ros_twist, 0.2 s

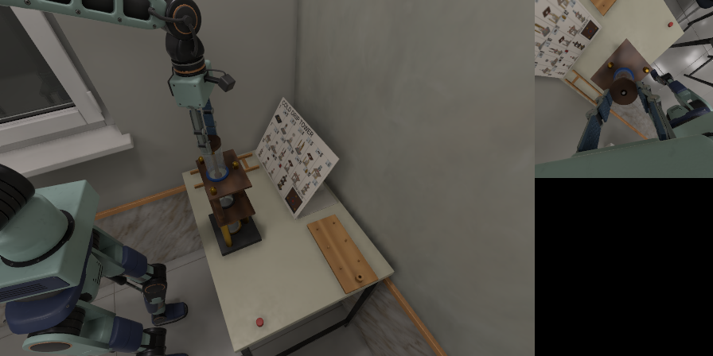R 453 121 445, 0 0 -100, -34 -94 0, 52. Base. Camera 493 -428 874, 13 66 -74, 97 -23 -4

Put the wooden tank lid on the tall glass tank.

twist: {linear: {x: 0.001, y: 0.003, z: -0.043}, angular: {x: 0.00, y: 0.00, z: 0.00}}
gripper: {position: 0.043}
cmd_vel: {linear: {x: 0.000, y: 0.000}, angular: {z: 0.00}}
